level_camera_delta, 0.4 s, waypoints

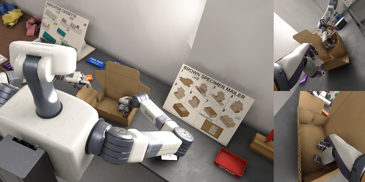R -14 1118 868, -12 99 -7, -54 -1 84, 25, tips 16 26 124, 21 66 125, 4 67 123, -12 70 121, -28 72 110. L -239 1026 960, 54 84 6, -83 53 19, 26, tips 16 -19 106, 16 -76 108, 6 -44 74, -10 -40 66, -21 -39 60. Base. Camera 1134, 5 73 68, 100 -6 0

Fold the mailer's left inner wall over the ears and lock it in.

R501514498499500501496t499504500i500501501m500501502r500500500l500500500 L553471479501505508501t501501500i500500500m500500500r500500500l500500500 B500500500
